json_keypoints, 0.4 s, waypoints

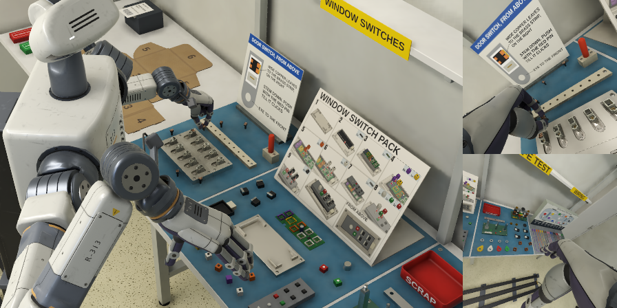R 349 -395 545, 0 0 -100, 100 0 0, 96, tips 15 -12 123, 21 106 124, 4 106 125, -13 107 122, -28 104 102. L 253 605 74, 4 4 -100, -76 -65 -6, 0, tips 15 -37 125, 16 -57 126, 6 -44 71, -10 -41 63, -21 -39 57. Base. Camera 423 -1174 1392, -4 78 -63, 100 5 0
{"right": {"points": [349.0, -395.1, 665.5, 291.0, -395.0, 545.5, 407.0, -395.0, 545.5], "thumb": [14.9, -12.0, 123.1], "index": [21.1, 105.6, 124.2], "middle": [3.9, 106.3, 125.3], "ring": [-12.5, 106.7, 121.6], "little": [-28.1, 104.4, 102.2]}, "left": {"points": [247.4, 600.0, 193.4, 245.1, 598.1, 73.0, 260.3, 611.1, 74.2], "thumb": [15.4, -36.8, 124.6], "index": [15.8, -57.4, 125.7], "middle": [6.4, -43.9, 70.7], "ring": [-9.6, -40.5, 63.2], "little": [-21.3, -39.3, 56.7]}, "base": [0.0, 0.0, 0.000]}

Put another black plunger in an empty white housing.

{"right": {"points": [349.5, -394.5, 665.5, 291.5, -394.5, 545.5, 407.5, -394.5, 545.5]}, "left": {"points": [237.7, 586.0, 183.3, 234.8, 583.1, 62.9, 250.5, 596.1, 63.9], "thumb": [15.8, -39.7, 123.8], "index": [16.7, -54.3, 124.6], "middle": [6.4, -43.5, 71.2], "ring": [-9.7, -40.6, 63.7], "little": [-21.1, -39.3, 56.5]}, "base": [-0.1, 0.0, 0.000]}
